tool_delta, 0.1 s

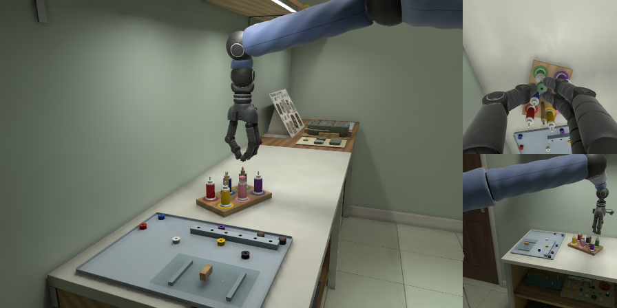R 35 305 1137, -1 100 0, 80 1 -60, 8, tips 0 -16 176, 15 15 178, -15 15 178. Base. Camera 450, 0 26 97, 100 1 0

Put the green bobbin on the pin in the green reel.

R503498511501500499492t500505498i500497499m500496498 B500500500
